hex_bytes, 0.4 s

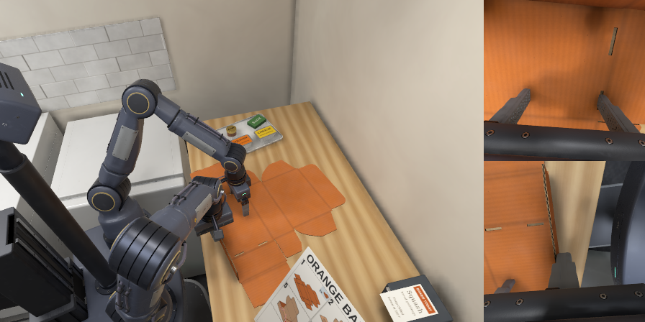R -131 854 515, 0 100 0, -91 0 -40, 0. L -66 918 693, 1 100 0, -42 0 91, 100. Base. Camera 933, -4 72 70, 100 6 0

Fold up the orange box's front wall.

7FA6608EE800800800FF47F9803804800800800174800800800
